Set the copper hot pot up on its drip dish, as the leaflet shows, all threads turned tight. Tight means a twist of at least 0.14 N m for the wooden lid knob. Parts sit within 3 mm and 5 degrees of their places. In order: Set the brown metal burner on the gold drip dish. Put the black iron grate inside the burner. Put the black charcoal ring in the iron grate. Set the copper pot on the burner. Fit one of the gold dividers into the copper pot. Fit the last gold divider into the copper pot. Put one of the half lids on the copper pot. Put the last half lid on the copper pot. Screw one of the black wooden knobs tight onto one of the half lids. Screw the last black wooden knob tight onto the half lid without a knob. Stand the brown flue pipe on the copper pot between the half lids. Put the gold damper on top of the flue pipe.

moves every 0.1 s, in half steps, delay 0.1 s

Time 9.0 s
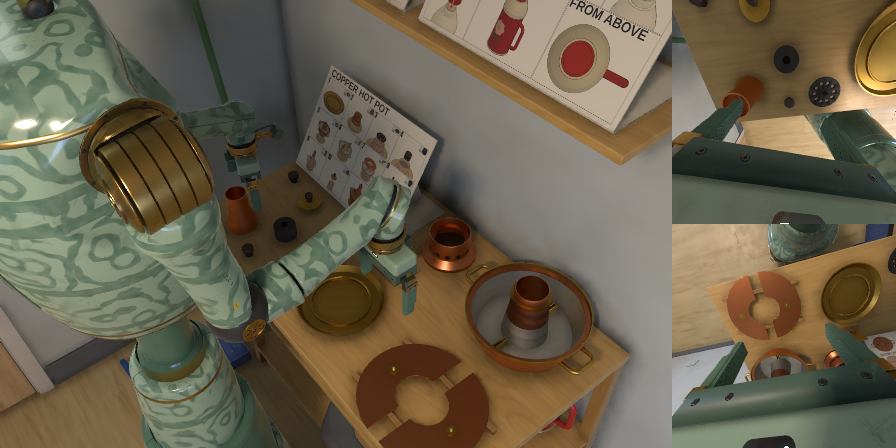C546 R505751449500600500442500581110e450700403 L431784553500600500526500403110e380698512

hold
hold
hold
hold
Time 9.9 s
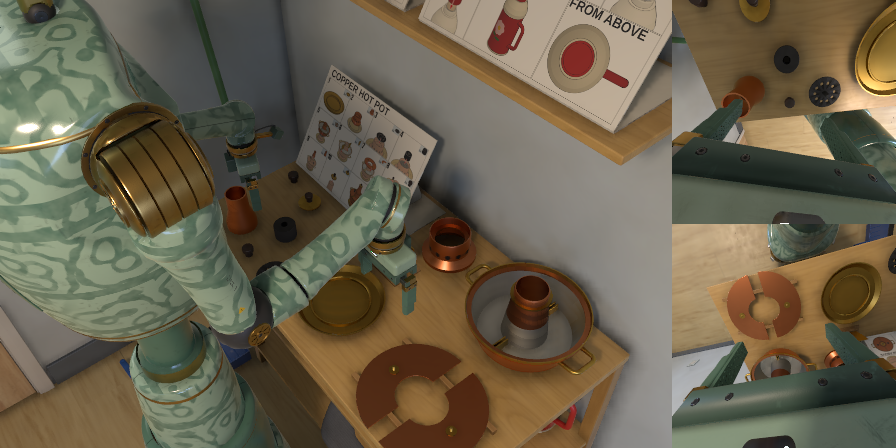C546 R505751449500600500442500581110e453702399 L431784553500600500526500403110e380700512

R500500500e573484440
R500500502502500500500e577476445
Re578468451
R498498500e579462459
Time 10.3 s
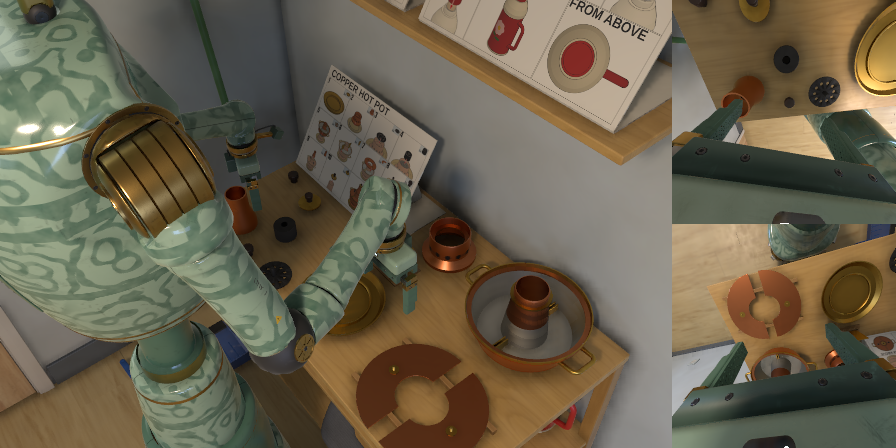C546 R505752449500600500442501581110e469699387 L431784553500600500526500403110e379700512

R500498500e578456467
R500498502e577452477
Re572448484
Re568446490
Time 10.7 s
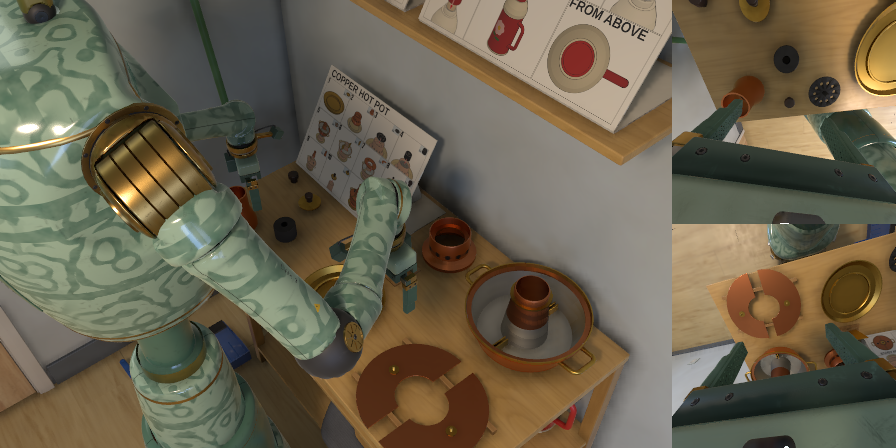C546 R505752449501600500442501581110e486690380 L432784553500600500526500403110e380699512

R498498500502500502500e565444495
Re560444503
R500498502e555444510
Re550442516
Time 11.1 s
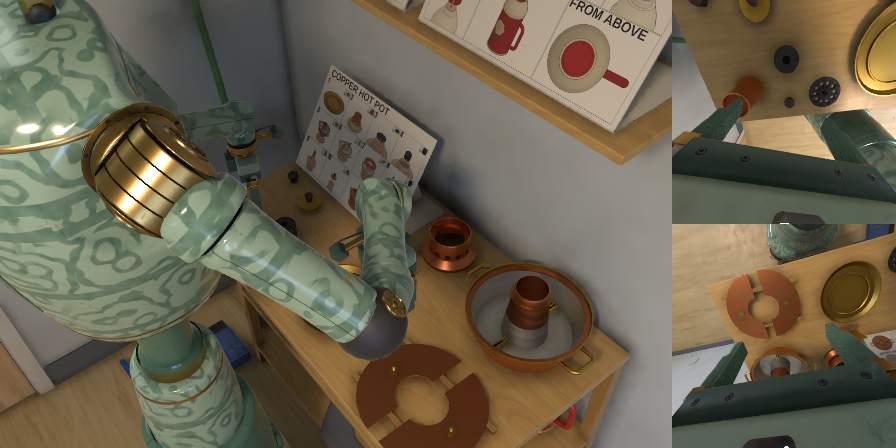C546 R505752449500600500442500581110e500678379 L432784553500600500526500403110e379700512

Re544442519
Re542442523
R498498500e537444528
Re525456523
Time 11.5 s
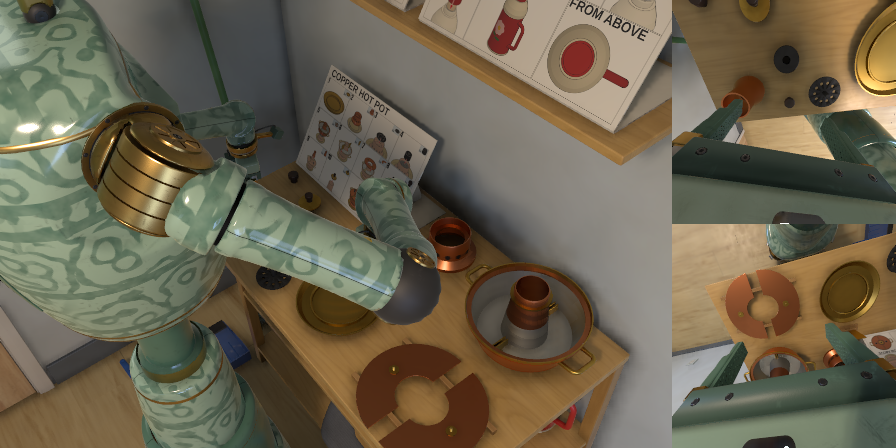C546 R505752449500600500442500582110e510666384 L432784553500600500526500403110e380699512

hold
hold
hold
R500500500
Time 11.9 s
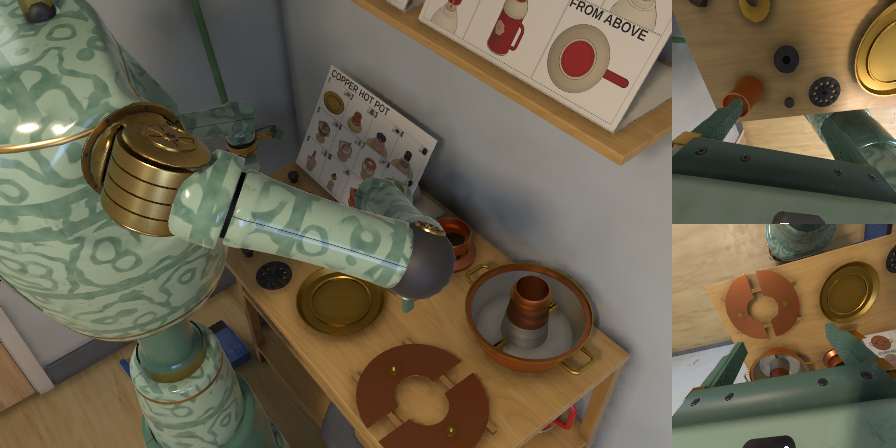C546 R505751449500600500442500582110e513660387 L432784553500600500526500403110e380699512

Le488498517
L502498500e478490536
Le477484546
Le480478550
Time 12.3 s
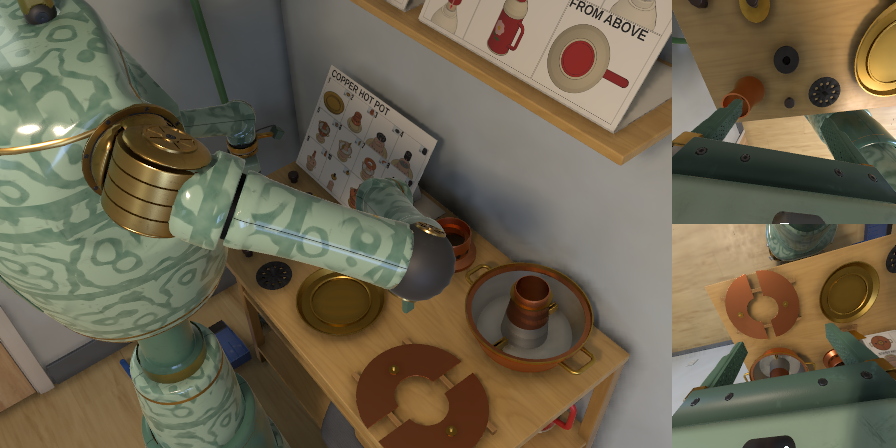C546 R505752449500600500442500582110e513660387 L432784553500600500526500403110e377699516

L498500498e484476550
Le488474547
Le492474547
Le499472546
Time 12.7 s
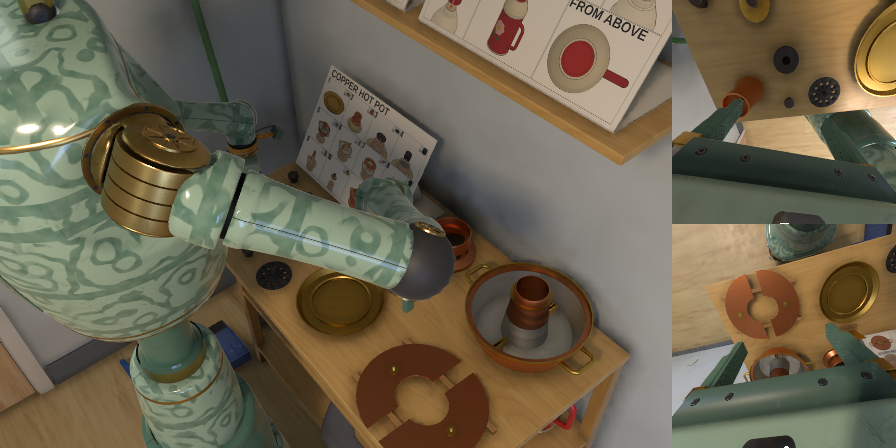C546 R505752449500600500442500582110e513660387 L432784552499600500526501403110e374694526

Le503470545
Le507470541
Le510470539
L502498498e514470536
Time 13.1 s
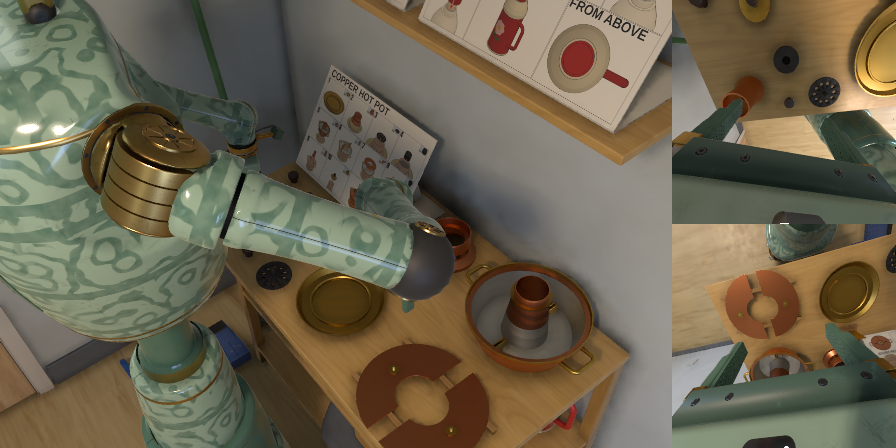C546 R505752449500600500442500582110e513660387 L431784553500600500526500404110e374687536

Le516470532
Le515474526
L498500500
hold
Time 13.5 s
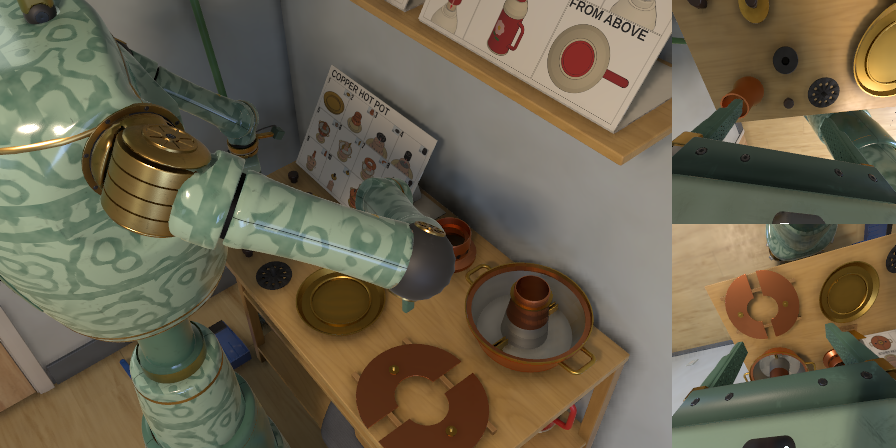C546 R505752449500600500442500582110e513660387 L432784553500600500526500403110e378681543

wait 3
R500498500 L500498500
hold
Re504500498 Le495502507
hold
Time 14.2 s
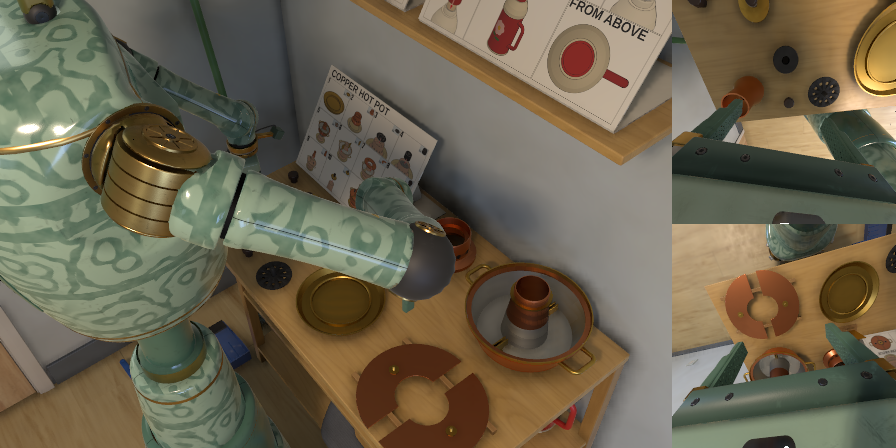C546 R505751449500600500442500582110e513660387 L431784553500600500526500403110e378681543

Re504506496 Le493506509
Re505508495 L500498500e491508509
Re505508495 Le489510511
Re505508495 Le491508511
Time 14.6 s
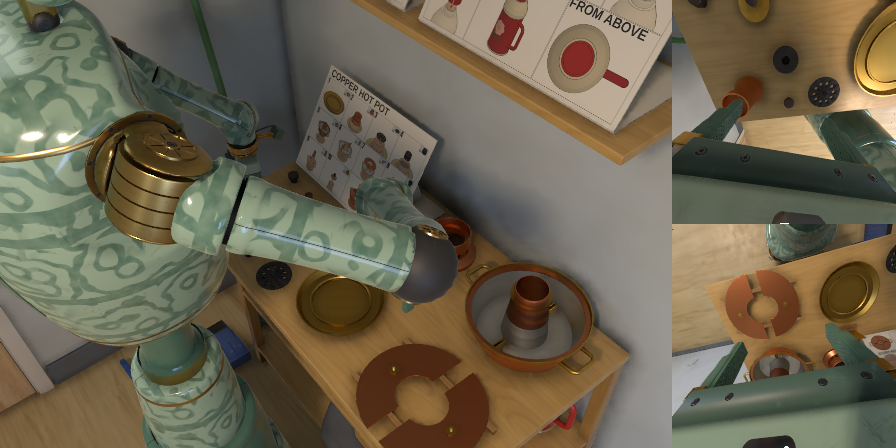C546 R505752449500600500442500582110e514662386 L431784553500600500526500403110e376682545

Re505510495 Le489510511
Re505510495 L500498500e489512511
R500498498e507510495 Le489512511
Re507512493 Le488514513
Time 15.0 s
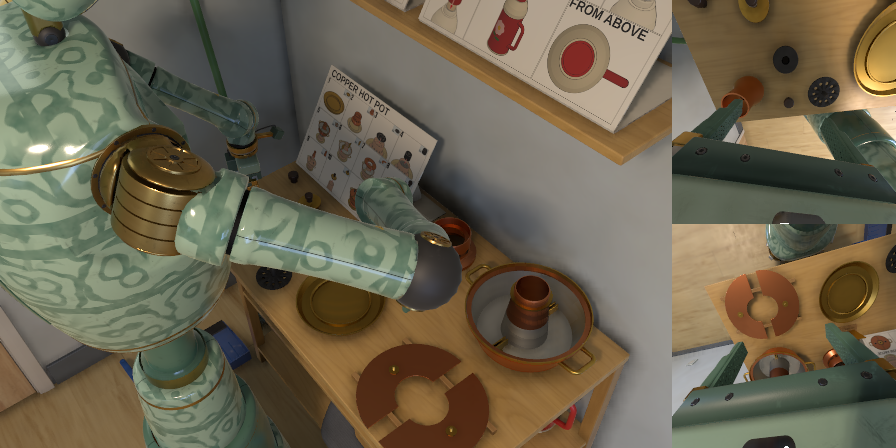C546 R505751449500600500442500582110e515664385 L432784553500600500526500403110e374685548

Re507514495 Le486516513
Re507514495 Le486516513
Re507516495 Le488516513
Re507518495 Le486518515
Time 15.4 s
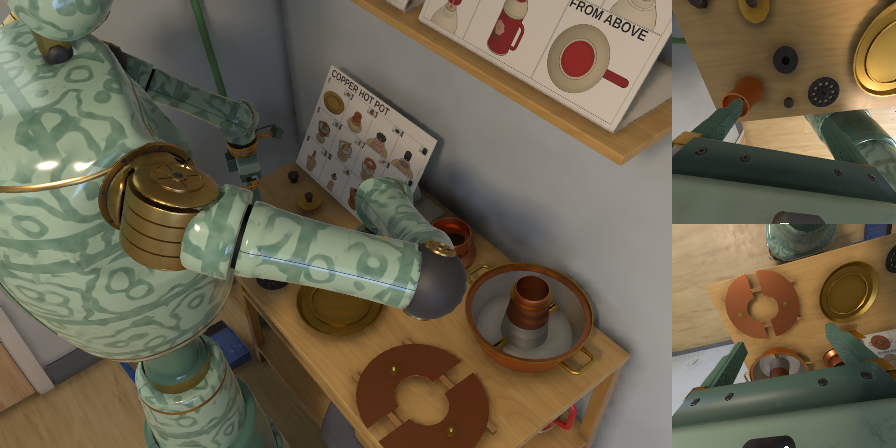C546 R505751449500600500442500581110e516667384 L432784553500600500526500403110e371688550

R498498500e507518495 Le486520515
Re507518495 L500498500e488520515
Re507518495 Le488520513
Re507518495 Le488520513
